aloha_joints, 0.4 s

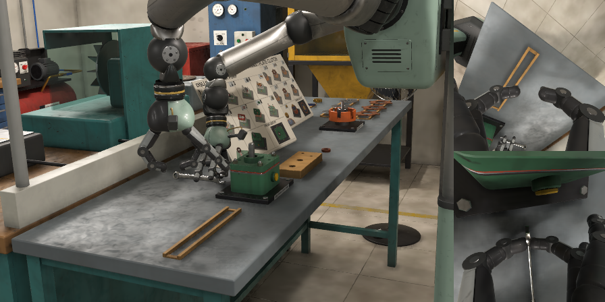R joints 77 23 -103 71 -61 14 50, 546 -72 17, -17 33 -93, 5 95 32, 1, tips 0 -11 128, 23 86 141, 0 7 130, -23 85 143. L joints 122 70 -130 123 -76 3 -12, 414 378 179, 1 0 -100, 87 49 1, 24, tips 0 22 129, 23 -102 129, 0 -20 130, -23 -101 131. Torso joints 836. Base. Camera -187 1353 511, 43 -87 -25, -90 -43 -4
[2.121, 1.229, -2.266, 2.142, -1.328, 0.044, -0.202, 0.19, 0.000, 0.022, 0.129, 0.023, -0.102, 0.129, 0.000, -0.020, 0.130, -0.023, -0.101, 0.131, 1.336, 0.409, -1.797, 1.246, -1.060, 0.245, 0.875, 0.01, 0.000, -0.011, 0.128, 0.023, 0.086, 0.141, 0.000, 0.007, 0.130, -0.023, 0.085, 0.143, 0.836, 0.000, 0.000, 0.000]

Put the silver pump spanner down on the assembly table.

[2.120, 1.229, -2.267, 2.139, -1.327, 0.043, -0.206, 0.19, 0.000, 0.022, 0.129, 0.023, -0.102, 0.130, 0.000, -0.020, 0.130, -0.023, -0.104, 0.128, 1.261, 0.526, -1.736, 1.263, -0.936, 0.360, 0.755, 0.00, 0.000, -0.007, 0.126, 0.023, 0.080, 0.144, 0.000, 0.000, 0.126, -0.023, 0.088, 0.140, 0.836, 0.000, 0.000, 0.000]
